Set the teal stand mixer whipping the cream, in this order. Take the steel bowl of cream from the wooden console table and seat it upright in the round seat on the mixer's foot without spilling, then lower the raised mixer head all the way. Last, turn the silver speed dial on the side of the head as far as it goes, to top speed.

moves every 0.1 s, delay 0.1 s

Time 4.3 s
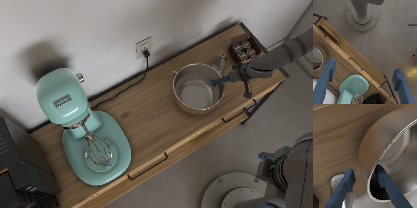C567 R572787398457588522415469458044e674702410 L557663268500600500462500408124e548633192

R500500500
hold
R500500500500500500460
R500500500500500500460
R500500500500500500460
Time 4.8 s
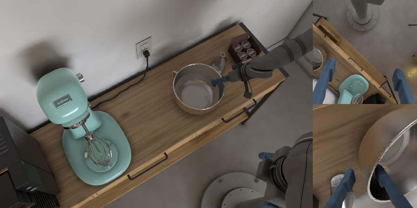C567 R572787398457587522415469458044e674702410 L557663268500600500462500408124e548633192

R500500500500500500461
hold
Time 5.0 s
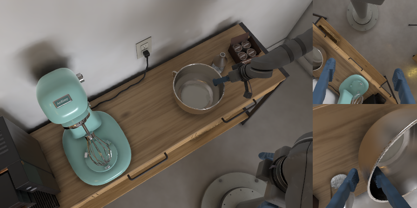C567 R572787398457587522415469458028e674702410 L557663268500600500462500408124e548633192

hold
R500499500
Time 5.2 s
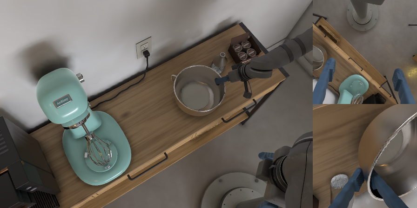C567 R571787398457588522415469458004e673702410 L557663268500600500462500408124e548633192

R500496500
R500492500
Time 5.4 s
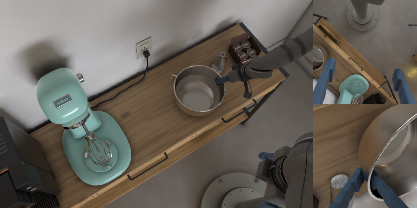C567 R571787398457588522415469458004e673702410 L557663268500600500462500408124e548633192

R498483500500500503500
R495476498499499504500
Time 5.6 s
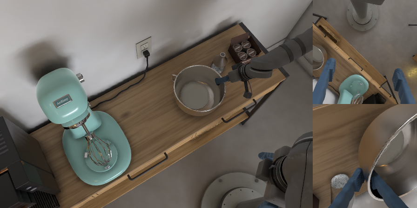C567 R572787398458588522415470458004e673702410 L557663268500600500462500408124e548633192

R490472496498497505500
R485469493498495506500
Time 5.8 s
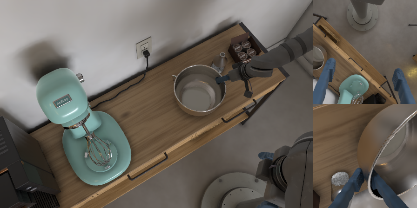C567 R571784398458588523414471457005e674701410 L557663268500600500462500408124e548633192

R478473491499493505500
R471477487499490505500
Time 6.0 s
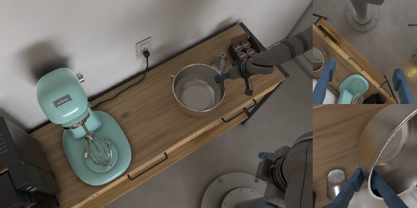C567 R570780397457588521416470456005e674701410 L557663268500600500462500408124e548633192

R464483485499488505500
R461485484499487504500
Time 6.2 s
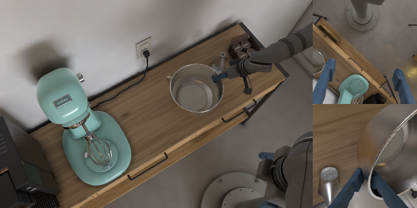C567 R566775396455587519418469451005e670700410 L557663268500600500462500408124e548633192

R462487484499487504500e471492502
R465488485498488504500
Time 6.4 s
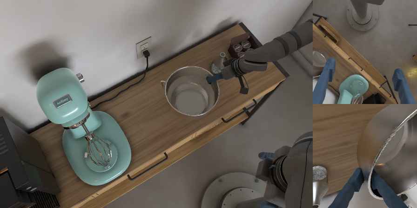C567 R557773392453587515424469443005e664698411 L557663268500600500462500408124e548633192

R475490488498492504500
R484492492498495503500
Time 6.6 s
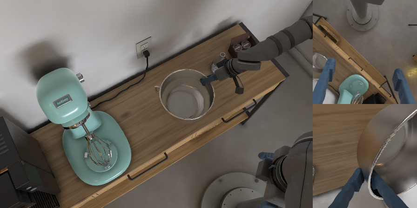C567 R550771389452587511429468437005e658696412 L556663268500600500462500408124e548633192

R492495496
R497496498497498504500
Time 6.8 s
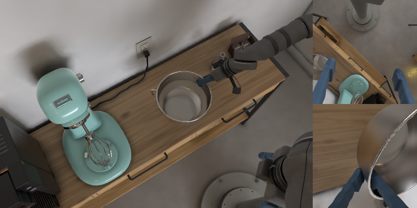C567 R547770388451587510431468435005e655696412 L557663268500600500462500408124e548633192

hold
R501497499496500504500
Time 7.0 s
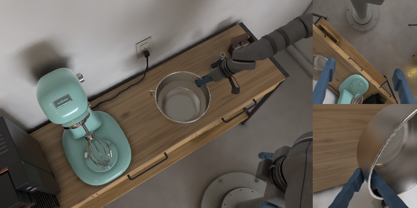C567 R546770388451587509432469434005e654696412 L556663268500600500462500408124e548633192

hold
hold
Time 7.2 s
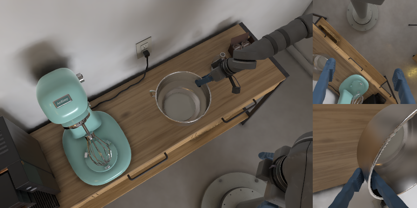C567 R546770388450586508433467433005e655696412 L557663268500600500462500408124e548633192

R496497496497500503500 L494501504502498500500
R491498492 L485503509504496501500
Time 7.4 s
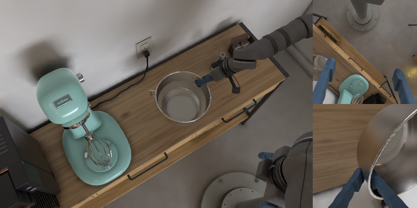C567 R546770388450586508433466434005e655696412 L557663268500600500462500408124e548633192

R481498485497500504500 L470507517507493502500
R472498479 L458510524510490503500
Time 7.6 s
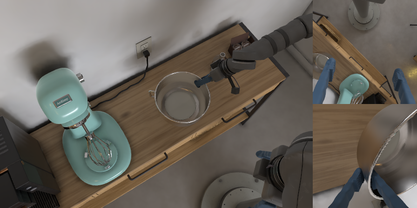C567 R545770387450586507433466434005e653696412 L555664269500600502463502407124e547634192

R464497473 L449512530512488503500
R459498469 L444513532514487503500
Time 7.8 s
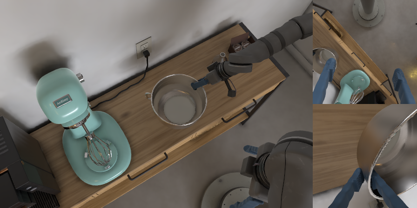C567 R540770383449586508433466434005e648696411 L547666274498600508469507405124e544636193

R458498467496499503500 L443513533515486503500
R458497467 L442512533515486504500
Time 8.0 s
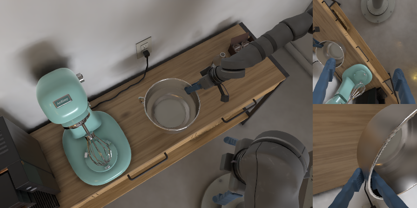C567 R532770378449586508433466434005e638695410 L537668280496599515477514404124e540640194

R458497467e450497483 L442512533515486504500
R457497467e450497480 L442512534514486504500
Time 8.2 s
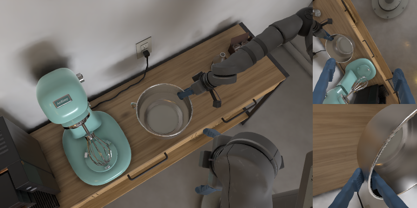C567 R526770373449586507433465435005e628695408 L529670284493597522483520404124e536645195

R457497467e452500478 L442512533515486504500
R458497467496500504500e456505477 L443512533515486504500
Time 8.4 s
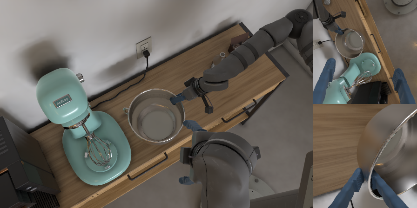C567 R516771366449586507433466435005e618693404 L516672292488594531493530405124e533649197

R458498468e459508476 L443512533515486504500
R457497468e460509474 L442512533515486504500
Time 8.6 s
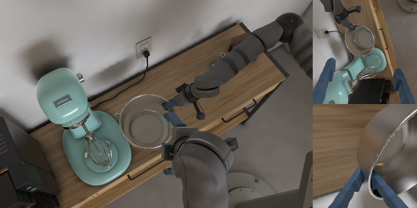C567 R509771360450586507432465435005e609693399 L506675298483591538501539408124e530653200

R457497470e462509472 L442512534515486504500
R457497471e463509470 L442511534515486505500
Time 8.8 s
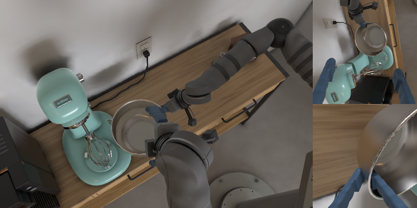C567 R503771355449586506432465435005e601694394 L498676302479588542506545411124e527658203

R455497475e465510469 L442511533515486505500
R454496479e467511467 L442511533515486505500
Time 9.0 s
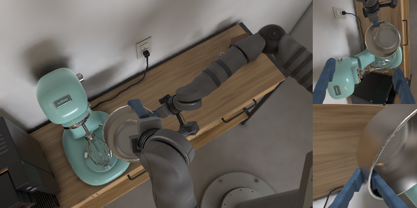C567 R495771350450586506432465435005e594694388 L487679308474584548513552416124e525662206

R453496482e469512465 L442511533515485504500
R454496484e471513463 L443511533515486504500
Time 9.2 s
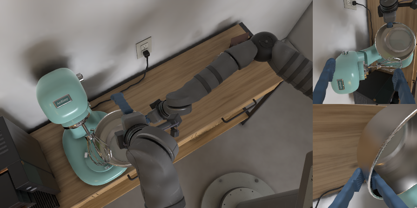C567 R486771345450586506432465435005e587696381 L476681314467579552519560422124e523666210

R457496485e474513464 L444511532514486504500
R461496488e477512465 L447510529513487504500
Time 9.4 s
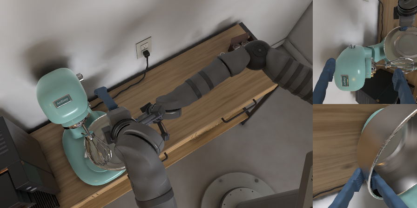C567 R478771342450586506432465435005e581697374 L466683320461573556525567430124e522671216

R468496490e482511469 L459507523511489504500
R474497493e486510473 L472504516508493504500
